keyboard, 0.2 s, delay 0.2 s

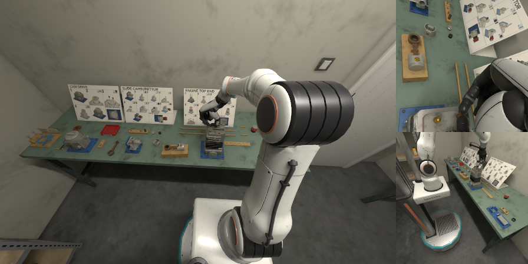R 77 599 560, 17 97 -15, -76 23 61, 0, tips 21 54 155, 26 78 157, 9 62 98, -14 57 88, -30 56 79. Base. Head 3 49. Camera 1632, 0 76 65, 100 0 0

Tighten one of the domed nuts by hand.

> d1 s1 e13 middle 0 0 -2 ring -1 0 -1 little 0 0 -1
